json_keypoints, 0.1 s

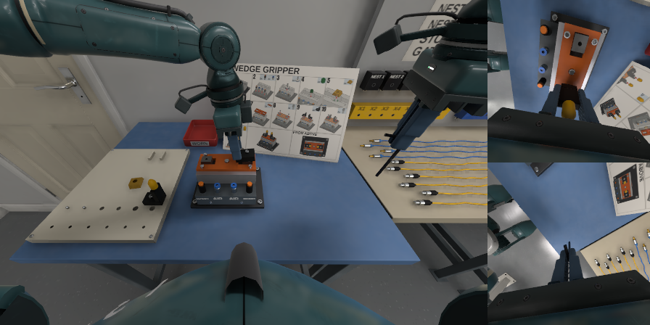R 340 -265 1086, 0 -1 -100, 94 -35 0, 4. L 426 17 997, 0 -12 -99, 100 0 0, 31. Base. Head 0 43. Camera 112 0 1246, 73 0 -68, 0 -100 0
{"right": {"points": [340.4, -264.3, 1205.6, 328.8, -261.3, 1085.6, 351.5, -269.7, 1085.6]}, "left": {"points": [426.3, 32.0, 1115.6, 452.1, 17.3, 996.5, 400.7, 17.4, 996.5]}, "base": [0.0, 0.0, 0.000], "head": [0.001, 0.751]}

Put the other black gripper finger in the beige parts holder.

{"right": {"points": [340.3, -264.3, 1205.7, 330.7, -262.0, 1085.7, 349.5, -268.9, 1085.7]}, "left": {"points": [426.2, 33.1, 1122.6, 436.4, 18.4, 1003.5, 416.4, 18.4, 1003.5]}, "base": [-0.2, 0.0, 0.000]}
